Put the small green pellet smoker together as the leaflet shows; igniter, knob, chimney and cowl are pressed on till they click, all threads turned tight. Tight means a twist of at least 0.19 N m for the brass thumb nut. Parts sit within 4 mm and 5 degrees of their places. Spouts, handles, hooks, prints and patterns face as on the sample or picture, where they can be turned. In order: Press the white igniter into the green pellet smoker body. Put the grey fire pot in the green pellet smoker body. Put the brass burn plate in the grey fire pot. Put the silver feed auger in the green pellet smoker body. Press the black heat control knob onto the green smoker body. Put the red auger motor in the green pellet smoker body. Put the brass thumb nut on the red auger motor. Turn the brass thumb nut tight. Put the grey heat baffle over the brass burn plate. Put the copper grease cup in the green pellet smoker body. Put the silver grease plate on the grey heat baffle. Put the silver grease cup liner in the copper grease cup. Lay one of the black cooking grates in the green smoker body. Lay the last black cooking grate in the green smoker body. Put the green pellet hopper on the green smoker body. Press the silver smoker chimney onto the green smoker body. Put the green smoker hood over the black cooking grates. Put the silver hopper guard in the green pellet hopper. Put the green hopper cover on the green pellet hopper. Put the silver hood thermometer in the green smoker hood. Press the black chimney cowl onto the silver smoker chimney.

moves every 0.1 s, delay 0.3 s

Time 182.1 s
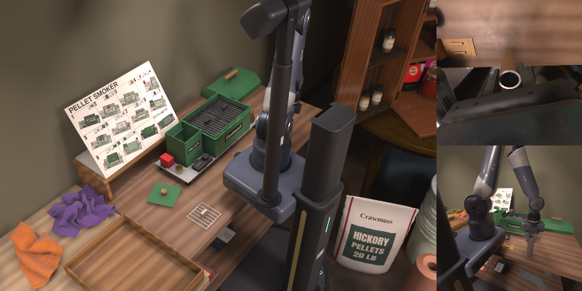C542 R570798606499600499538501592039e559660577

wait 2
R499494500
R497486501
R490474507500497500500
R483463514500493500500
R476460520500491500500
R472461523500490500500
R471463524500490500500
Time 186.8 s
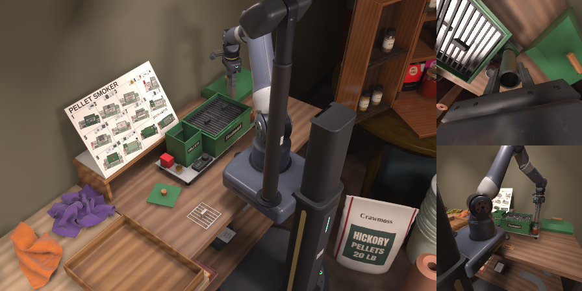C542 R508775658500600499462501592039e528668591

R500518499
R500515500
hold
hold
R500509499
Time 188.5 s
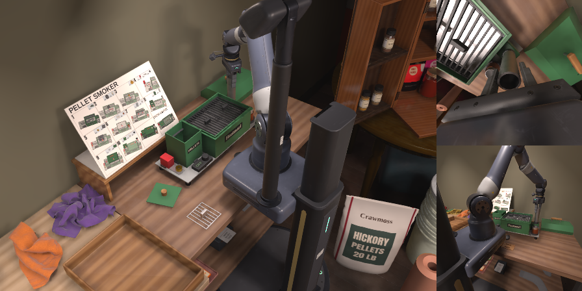C542 R508776658499600500462500592047e528668591

hold
R500493500
R500483500
R501470500
R501464501500499500487
R501471512501496499500
R501485526501493497500
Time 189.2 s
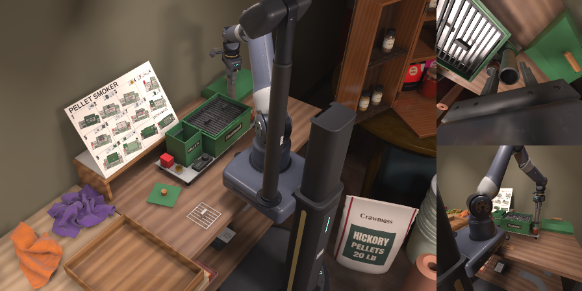C542 R508771658499600500462500592046e529667590

R502496541501490496500
R502501550502488495500
R502510551503487495500
R502519548503487496500
R502528545503488496500
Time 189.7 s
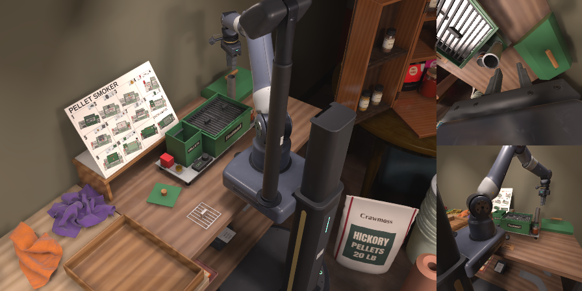C542 R509761674505600502449501586033e527672597

R502534541504489497500
R501537539504490497500
R501538539504490497500
R501539539504490497500
R501537538504490497500
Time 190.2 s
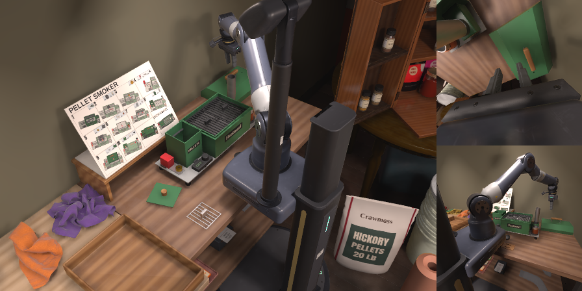C542 R510776699510599509431501573033e524694615

R501529529503493498500
R501521519502495499500
R501509509
R500503502
R500499500
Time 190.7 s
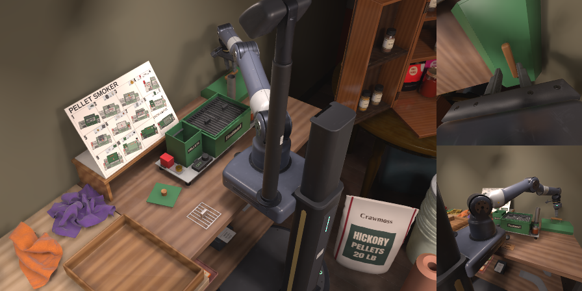C542 R510794716513598515421501561033e522721626

hold
hold
R500504498
R500510498
R500515499
R501517499
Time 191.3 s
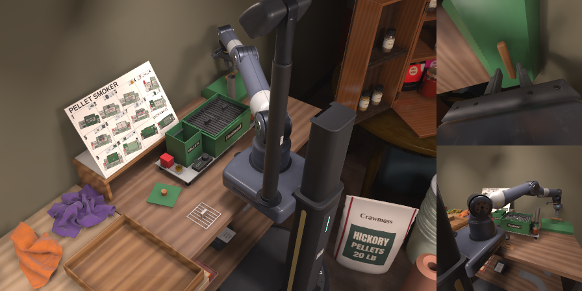C542 R510796717513598515421501561033e522723626

R501513499
R500508499
hold
R500500499
R501498499501499500466
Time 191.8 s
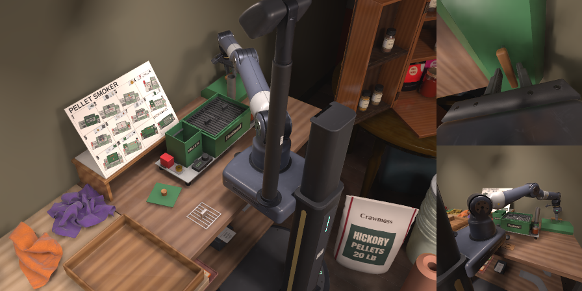C542 R510803716513598515421501561033e522727627

R501499499
R501499499500500500500
hold
R500499499
hold
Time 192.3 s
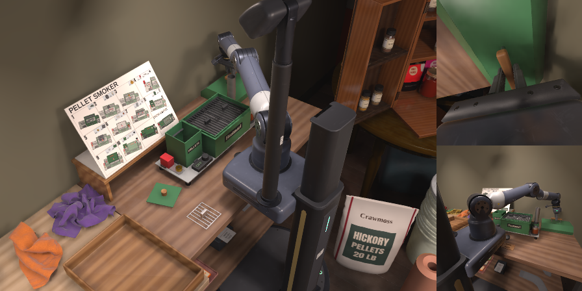C542 R510803716513598516420500561018e522726627

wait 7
R499499498
hold
hold
R501499499
R501498499
R501492499
R501482499
R501463498
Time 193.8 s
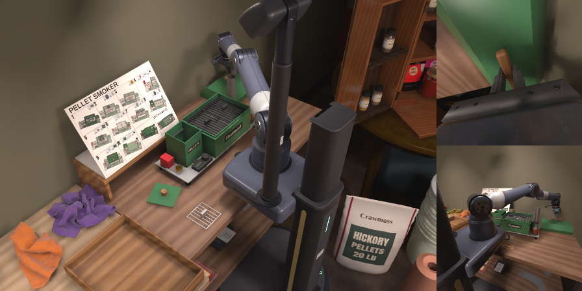C542 R510803716513598516421501561017e522726627

R500448497
R501442495
R501444494
R501443493
R501443492
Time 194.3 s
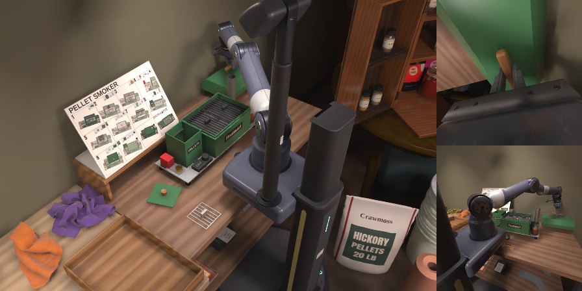C542 R510784715513598516420501561017e523716624

R502443491
R502444489
R501445485
R498449480
R494460472
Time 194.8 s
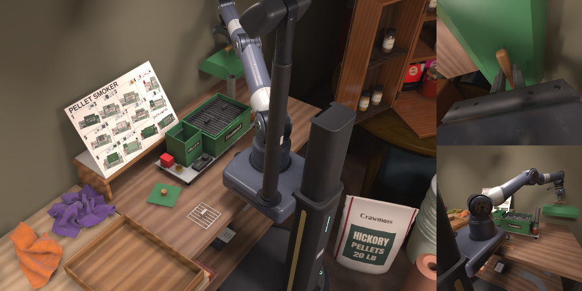C542 R511754712513598515420501561017e523704620

R491473466
R489485462
R489494459
R489498454
R490498448
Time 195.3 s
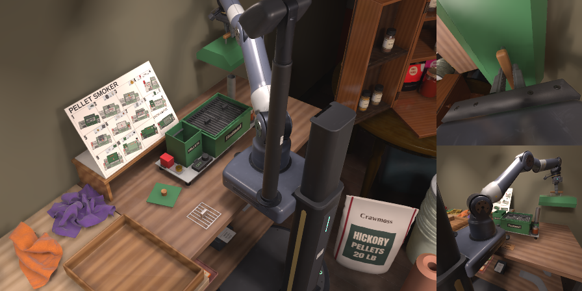C542 R507736697513598516420500561017e524682606

R491497445
R491498446
R491498447
R491498445
R492498445
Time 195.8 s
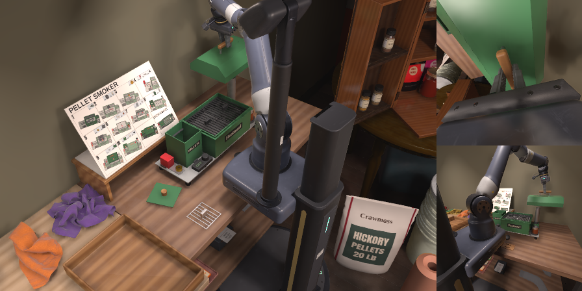C542 R501736670513598516421500561017e526663583

R491498445
R491498447
R491498447
R491499447
R491503449
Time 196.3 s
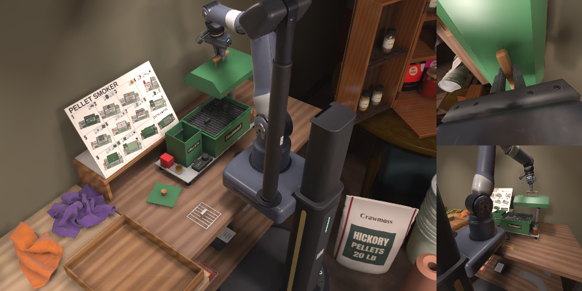C542 R496736640513598516421501561017e530654561

R493518458
R495533471
R497544485
R499545496
R500534500
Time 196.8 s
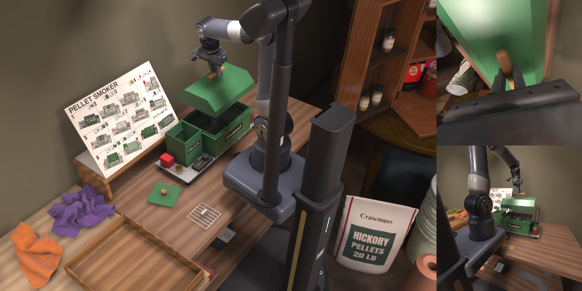C542 R492744616513598516421501561017e535651549

R501521500
R501508500
R501502500
hold
hold
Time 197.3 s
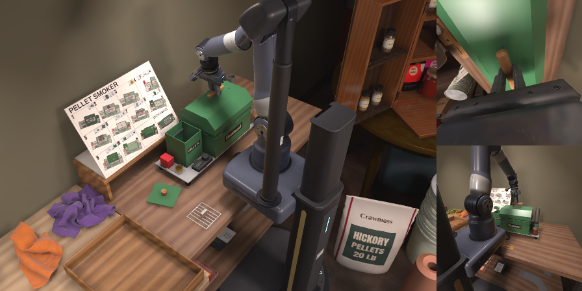C542 R491761615513598516421501561017e530652555

hold
hold
R501498501
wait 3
R501501500
R501504500
R501505500
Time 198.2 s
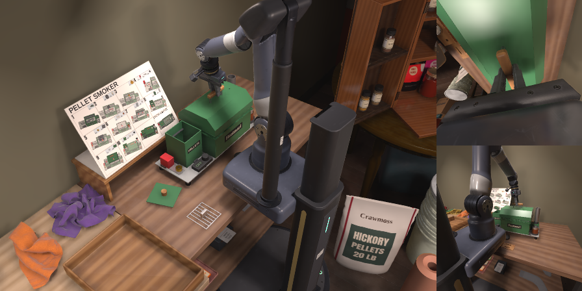C542 R491761615513598516421501561017e529653555

R500505500
R500505500
R501504500
hold
hold
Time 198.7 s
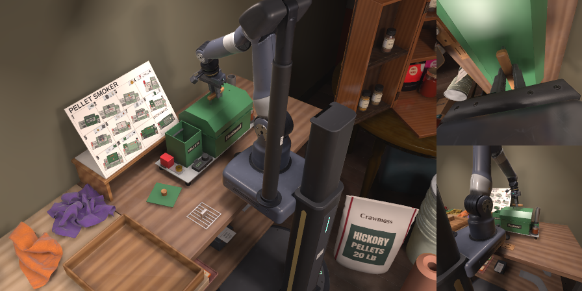C542 R492764616513598516421501561017e528653557

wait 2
R500500500500501500510
R500500500500501500507
hold
R501500499
hold
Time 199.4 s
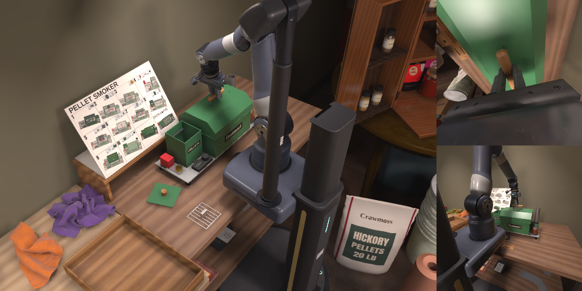C542 R492765616513598516421501561023e527653557

R501500500
hold
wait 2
R501493500
R501486500
R500478498
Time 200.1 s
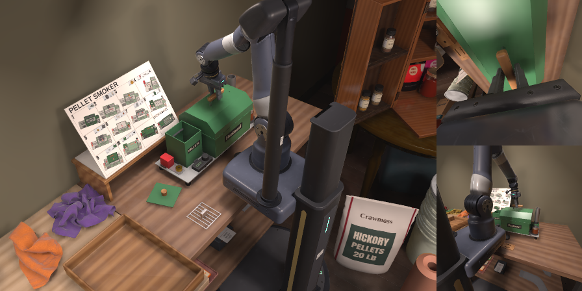C542 R492765616514598516421501561024e527653557

R498476495
R492482486
R486493475
R481499466
R479503462
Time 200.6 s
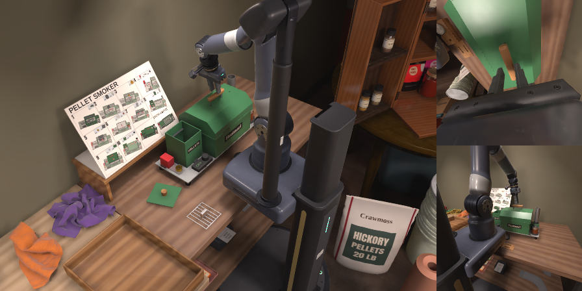C542 R490755613513598516421501561024e531652552

R481513465
R484523472
R491523484
R497516495
R500508499
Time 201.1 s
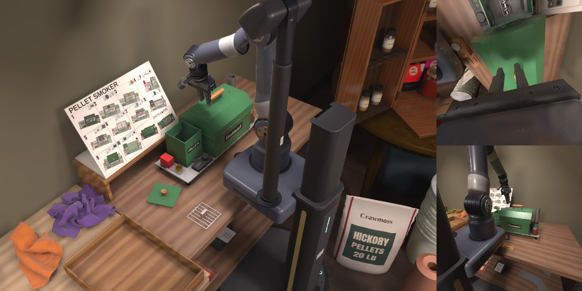C542 R480760595514598516421501561024e529652549

hold
hold
hold
B496499500
B486496500
B473492501
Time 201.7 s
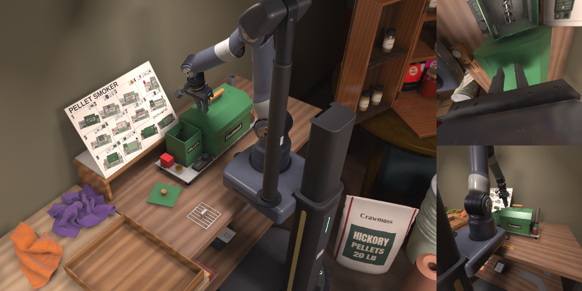C542 R479765593514598516421501561024e526652550

B460488501
B450486501
B445484501
B444484501
B448485501
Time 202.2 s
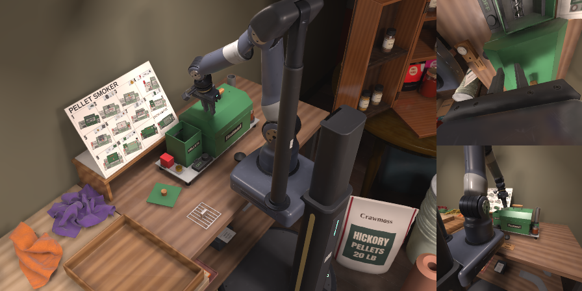C542 R491765587514598516421501561024e541652542

B455487501
B466490500
B479494500
hold
hold
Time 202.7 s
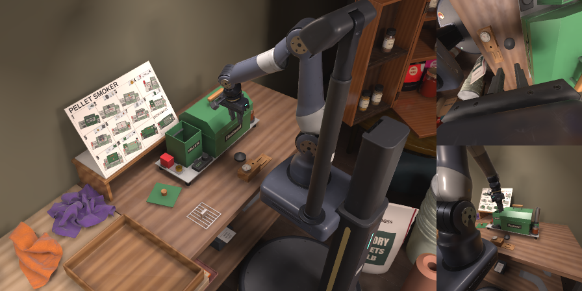C542 R516764572513598516421501561024e565652529

hold
hold
hold
R497502493
R492506485499500501500
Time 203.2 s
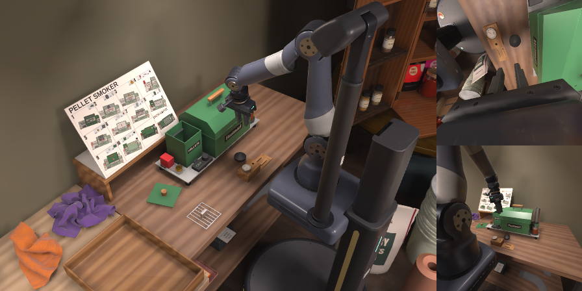C542 R519765571514598516421501561024e567652528

R485514473498500502500
R480523464497500502500
R478529461497500502500
R477531461497500503500
R478532461497500503500
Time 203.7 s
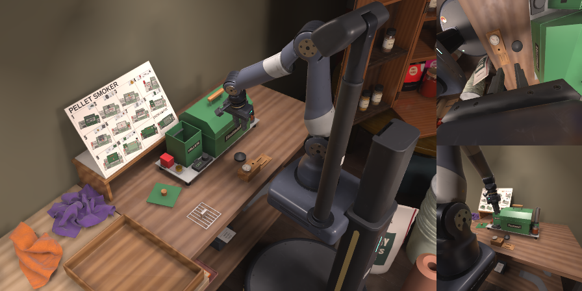C542 R514769562512598514421501561024e561654527

R478533460496500503500
R478532461496500503500
R478532462497500503500
R478533461497500503500
R478532461497500503500
